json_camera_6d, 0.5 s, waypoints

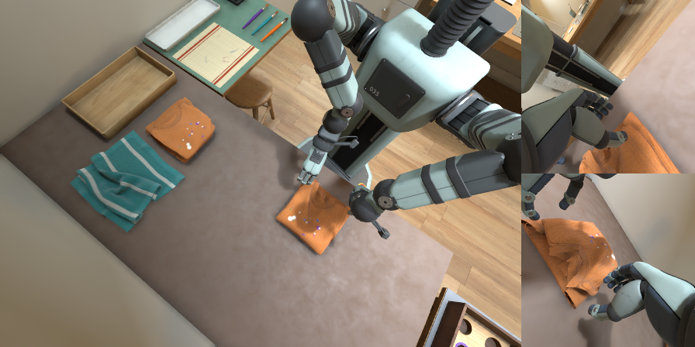R 162 4 837, -10 40 91, -45 80 -40, 43, tips 13 11 105, 18 67 105, 4 68 105, -11 68 102. L 296 102 802, -13 45 88, -59 68 -43, 43, tips 13 -12 104, 18 -67 105, 3 -67 106, -11 -68 102. Base. Camera 1616, 7 -37 -93
{"right": {"position": [0.162, 0.004, 0.837], "rotation": [0.890, 0.446, -0.097, -0.446, 0.803, -0.396], "gripper": 0.043, "thumb": [0.013, 0.011, 0.105], "index": [0.018, 0.067, 0.105], "middle": [0.004, 0.068, 0.105], "ring": [-0.011, 0.068, 0.102]}, "left": {"position": [0.296, 0.102, 0.802], "rotation": [0.796, 0.580, -0.175, -0.591, 0.680, -0.434], "gripper": 0.043, "thumb": [0.013, -0.012, 0.104], "index": [0.018, -0.067, 0.105], "middle": [0.003, -0.067, 0.106], "ring": [-0.011, -0.068, 0.102]}, "base": [0.000, 0.000, 0.000]}

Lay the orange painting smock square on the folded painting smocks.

{"right": {"position": [0.177, 0.024, 0.856], "rotation": [0.797, 0.581, -0.162, -0.588, 0.689, -0.424], "gripper": 0.047, "thumb": [0.013, 0.009, 0.105], "index": [0.018, 0.068, 0.105], "middle": [0.004, 0.069, 0.105], "ring": [-0.011, 0.069, 0.102]}, "left": {"position": [0.287, 0.107, 0.828], "rotation": [0.789, 0.588, -0.178, -0.599, 0.673, -0.432], "gripper": 0.044, "thumb": [0.013, -0.012, 0.104], "index": [0.018, -0.068, 0.105], "middle": [0.003, -0.068, 0.106], "ring": [-0.011, -0.069, 0.102]}, "base": [0.000, 0.000, 0.000]}
